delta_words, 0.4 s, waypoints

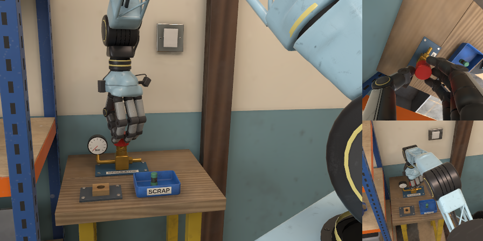R -161 285 934, 0 100 -1, 66 0 -75, 38, tips 0 -30 176, 30 17 178, 0 31 178, -30 17 178. Camera 398, 1 25 97, 100 -3 0

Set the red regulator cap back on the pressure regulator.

R left 1 up 21 ccw 20 open 4t500498499i500504500m500504500r500504500
